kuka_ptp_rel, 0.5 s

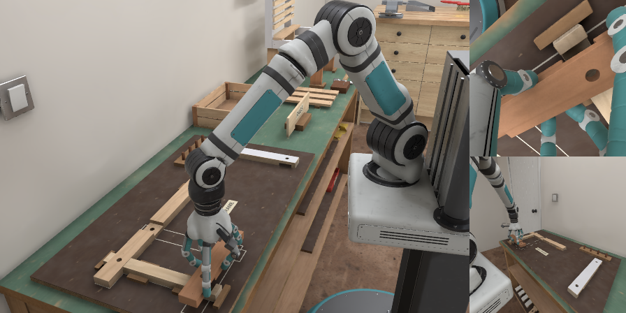R joints -38 27 105 0 47 48, 473 322 64, 0 0 -100, 98 -17 0, 42, tips 0 -30 146, 90 -31 144, 15 24 145, -16 24 146, -89 -29 145. Torso joints 577. Base. Camera 227 1034 743, 22 -85 -47, -97 -23 -3

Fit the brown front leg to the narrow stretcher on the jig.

PTP_REL {A1 -0.01, A2 1.57, A3 -0.71, A4 0.07, A5 0.21, A6 -0.53}
GRIP(27.3)
SET_middle({middle_x 1.1, middle_y -0.1, middle_z 0.1})
SET_ring({ring_x -1.2, ring_y -0.1, ring_z 0.1})
